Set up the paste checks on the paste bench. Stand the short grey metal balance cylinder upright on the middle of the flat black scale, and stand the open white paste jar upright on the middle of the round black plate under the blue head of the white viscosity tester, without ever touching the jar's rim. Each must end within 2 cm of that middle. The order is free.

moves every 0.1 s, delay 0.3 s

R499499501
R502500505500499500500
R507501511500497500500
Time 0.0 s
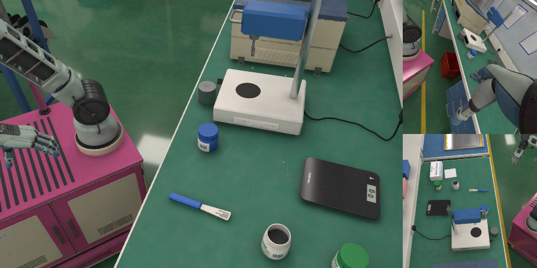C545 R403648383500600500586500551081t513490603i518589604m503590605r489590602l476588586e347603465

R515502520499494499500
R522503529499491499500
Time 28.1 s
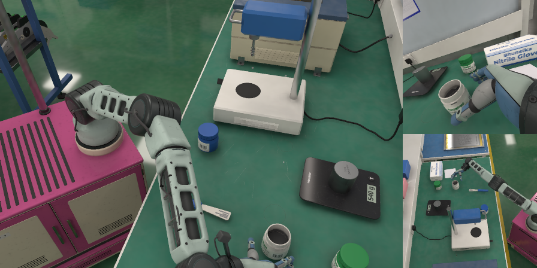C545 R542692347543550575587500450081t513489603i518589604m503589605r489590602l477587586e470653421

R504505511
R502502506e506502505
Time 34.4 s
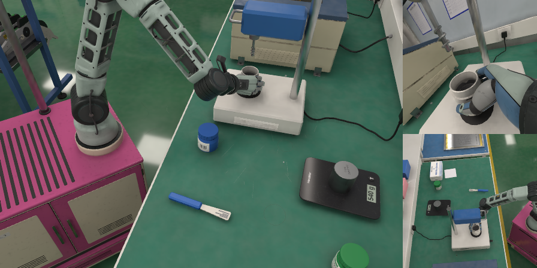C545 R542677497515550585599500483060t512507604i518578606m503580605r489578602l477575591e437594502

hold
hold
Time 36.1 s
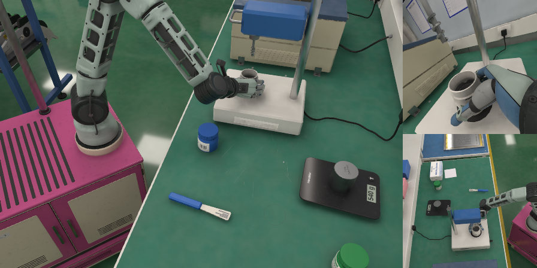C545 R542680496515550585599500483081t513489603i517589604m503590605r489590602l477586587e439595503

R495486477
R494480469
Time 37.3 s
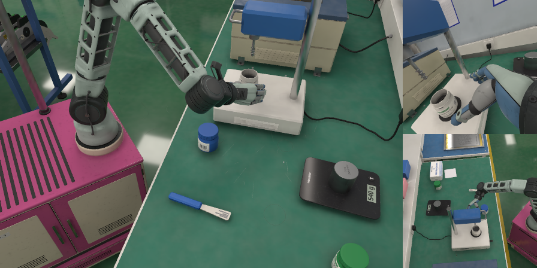C545 R536662467515550585599500483081t513489603i517588604m503590605r489590602l476588586e437594494

hold
hold
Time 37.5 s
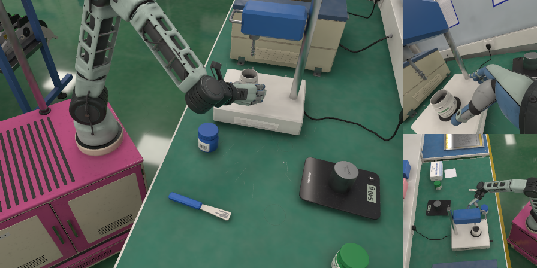C545 R536662467515550585599500483081t513489603i517588604m503590605r489590602l476588586e437594494

hold
hold
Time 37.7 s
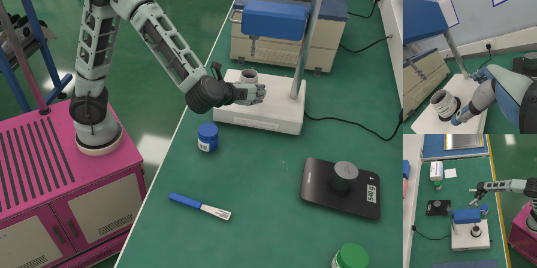C545 R536662467515550585599500483081t513489603i517588604m503590605r489590602l476588586e437594494

hold
hold
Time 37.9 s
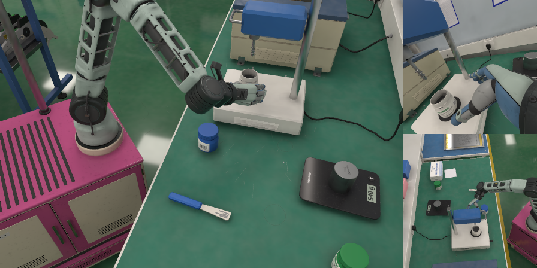C545 R536662467515550585599500483081t513489603i517588604m503590605r489590602l476588586e437594494

hold
hold
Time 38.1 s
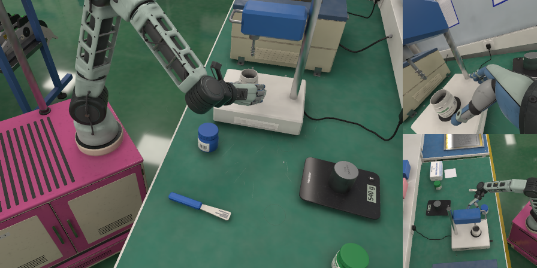C545 R536662467515550585599500483081t513489603i517588604m503590605r489590602l476588586e437594494

done
